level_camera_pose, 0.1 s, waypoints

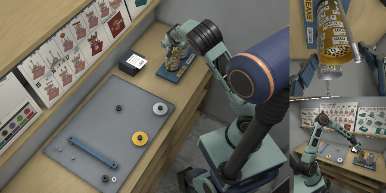R 156 1060 1111, 7 82 57, -99 0 13, 91. Base. Camera 1252, 0 81 59, 100 0 0
R539765528507582557401500513091 B500500500

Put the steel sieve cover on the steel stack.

R539758526507582557401500513091
